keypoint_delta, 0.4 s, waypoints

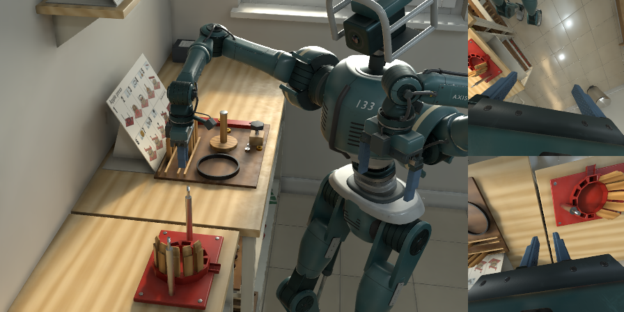R -133 920 1480, -1 100 -1, -11 -1 -99, 28. L 310 679 1023, 0 100 0, 59 0 -81, 110. Base. Camera 1158, 1 52 85, 100 -1 0

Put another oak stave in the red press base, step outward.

R474517617522501494477501512 L500500500500500500500500500 B500500500
